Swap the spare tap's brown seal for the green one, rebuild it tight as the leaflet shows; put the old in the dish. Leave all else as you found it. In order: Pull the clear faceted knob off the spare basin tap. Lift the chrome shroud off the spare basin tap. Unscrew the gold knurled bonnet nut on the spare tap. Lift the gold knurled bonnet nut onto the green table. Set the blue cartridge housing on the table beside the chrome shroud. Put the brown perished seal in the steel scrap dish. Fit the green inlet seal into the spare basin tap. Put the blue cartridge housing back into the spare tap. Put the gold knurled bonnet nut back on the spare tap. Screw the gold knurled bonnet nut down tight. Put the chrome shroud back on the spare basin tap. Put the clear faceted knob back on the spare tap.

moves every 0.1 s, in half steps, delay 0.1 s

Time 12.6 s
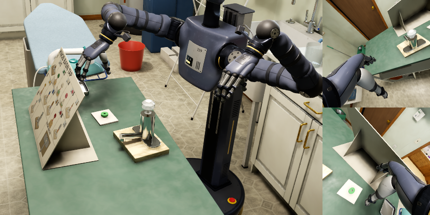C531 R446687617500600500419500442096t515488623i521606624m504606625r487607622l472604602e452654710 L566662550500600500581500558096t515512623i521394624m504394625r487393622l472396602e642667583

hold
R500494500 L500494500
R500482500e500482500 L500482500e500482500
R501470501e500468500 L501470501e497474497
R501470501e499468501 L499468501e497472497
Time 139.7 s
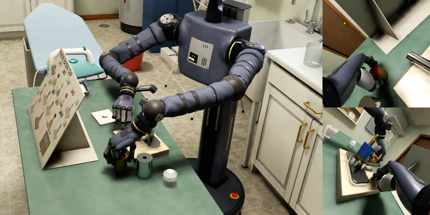C531 R479727583496586448494448415000t516548622i525553626m507552626r490542558l478542553e450710702 L479722535500600500598500521039t515481624i524426625m506427625r490460562l479461556e572669575

L512422522500508500500r500500497l500500498
L523424546501522499500
L531432567501538499500r500499497l500499498
L537432581500544500500e555470491
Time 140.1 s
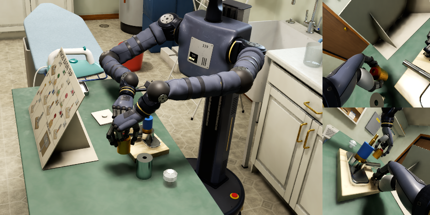C531 R479727583496586448494448415000t516548622i525553626m507552626r490542558l478542553e450710702 L482707541500600500599500512039t515481624i523427625m507427625r490460559l479460554e578663573

L540430586503544500500e554470495
L540430589503544500500r500499498l500499498e541474497
L538432588501544499500e533474500
L535442577501540499500e521480501
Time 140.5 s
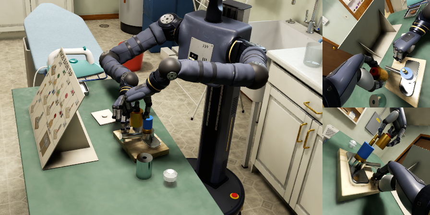C531 R479727583496586448494448415000t516548622i525553626m507552626r490542558l478542553e450710702 L491692560500600499598500479039t515481624i523427625m507427625r490459557l478459552e589657572

L528458561503536500500r499498499e513488501
L520488543503524500500
L511516527501512499500
L503542511501506499500
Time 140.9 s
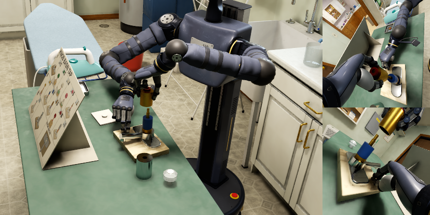C531 R479727583496586448494448415000t516548622i525553626m507552626r490542558l478542553e450710702 L499683576500600499589500454039t515481624i523427625m507427625r490457556l478459551e595654572

L500556500
L500556497
L498546496503500500500
L498528496
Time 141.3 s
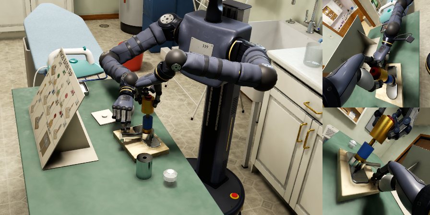C531 R479727583496586448494448415000t516548622i525553626m507552626r490542558l478542553e450710702 L499694577500600500588500453039t515481624i523427625m507427625r490457556l478459551e596660570

hold
hold
hold
hold
L500500486501500499500e499492501
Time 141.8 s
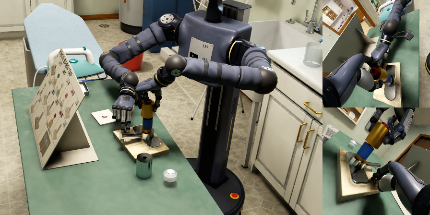C531 R479727583496586448494448415000t516548622i525553626m507552626r490542558l478542553e450710702 L499696577500600500588500453039t515481624i523427625m507427625r490457556l478459551e596661570

L501500479503500497500
L499500483
hold
hold
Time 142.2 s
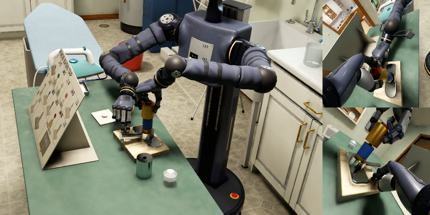C531 R479727583496586448494448415000t516548622i525553626m507552626r490542558l478542553e450710702 L499695575501600501588500453039t515481624i523427625m507427625r490457556l478459551e595660570

hold
L497506497501500499500
L497508500503500497500
L499508499
L498508496
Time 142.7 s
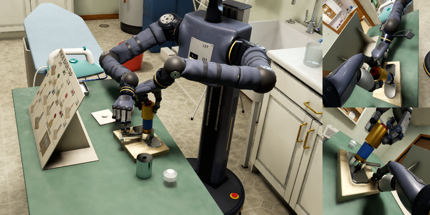C531 R479727583496586448494448415000t516548622i525553626m507552626r490542558l478542553e450710702 L499696575502600502588499453039t515481624i523427625m507427625r490457556l478459551e595660570

L498508496
L498508496
L498508496
L498508496
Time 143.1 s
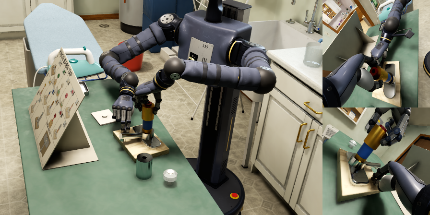C531 R479727583496586448494448415000t516548622i525553626m507552626r490542558l478542553e450710702 L500698575502600502588499453039t515481624i523427625m507427625r490457556l478459551e595661570

hold
hold
hold
L498504493503478500500
L500508492504456501500
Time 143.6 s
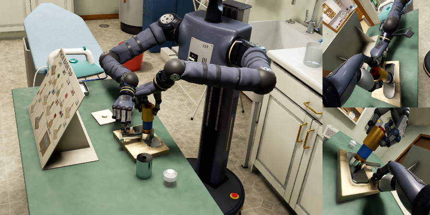C531 R479727583496586448494448415000t516548622i525553626m507552626r490542558l478542553e450710702 L499698575502600502589499455039t515481624i523427625m507427625r490457556l478459551e596661570

L501508493501438501500e540470504
L501508496500424500500e536452509
L500508497500420500500e523452511
L497508497500418500500e507452512
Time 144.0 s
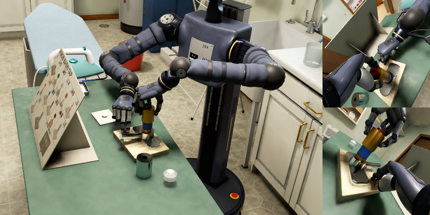C531 R479727583496586448494448415000t516548622i525553626m507552626r490542558l478542553e450710702 L500700575500600504600500504039t515481624i523427625m507427625r490457556l478459551e604653572

L497508497500418500500
L497508497500416500500e472454515
L498508496500414500500e457454517
L498508496500410500500e441460519
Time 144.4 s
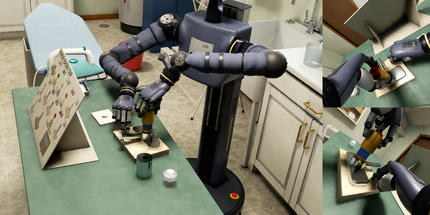C531 R479727583496586448494448415000t516548622i525553626m507552626r490542558l478542553e450710702 L500701575498600503584500555039t515481624i523427625m507427625r490457556l478459551e601645574

L498510496500400500500e422466522
L499510499500392500500e402472529
L496510499501390499500e395482533
L497512497501390499500e396496535
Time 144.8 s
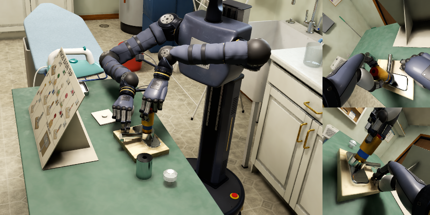C531 R479727583496586448494448415000t516548622i525553626m507552626r490542558l478542553e450710702 L500703575496600500524501597039t515481624i523427625m507427625r490457556l478459551e585638579

L497512497501388499500e402512534
L499512499503388497500e409524533
L497512500504390498500e420532530
L496512499503394500500e432534526
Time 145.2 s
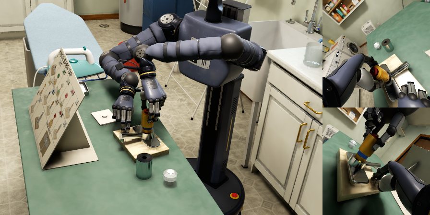C531 R479727583496585448494448415000t516548622i525553626m507552626r490542558l478542553e450710702 L500705575497600498444500583039t515481624i523427625m507427625r490457556l478459551e564639586

L499512499500408500500e444522527
L499512499500428500500e461518521
L497510497500462500500
L498510496
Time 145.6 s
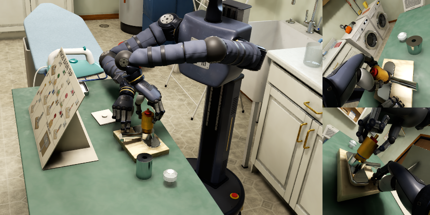C531 R479727583496585448494448415000t516548622i525553626m507552626r490542558l478542553e450710702 L500707575499600496404500527039t515481624i523427625m507427625r490457556l478459551e553645592

L498508496
L498508496500504500500
L498506496500516500500
L500504494501534499500
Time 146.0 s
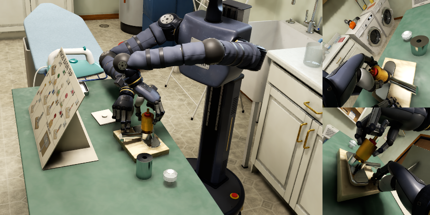C531 R479727583496585448494448415000t516548622i525553626m507552626r490542558l478542553e450710702 L500708576499600496403500525039t515481624i523427625m506427625r490457556l478459551e552646592

L500504494501556499500
L498504493501574501500e538468486
L498504493501592501500
L498504493501604499500
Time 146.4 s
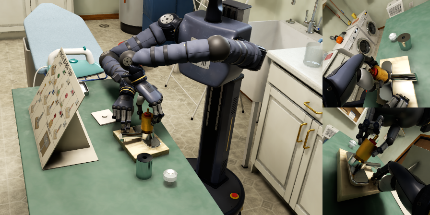C531 R479727583496585448494448415000t516548622i525553626m507552626r490542558l478542553e450710702 L500708575497600498425500566039t515481624i523427625m506428625r490457556l478459551e561640589

L498504493501608499500
L498504493500608500500
L498504493501610501500
L497504492503610500500e598512466
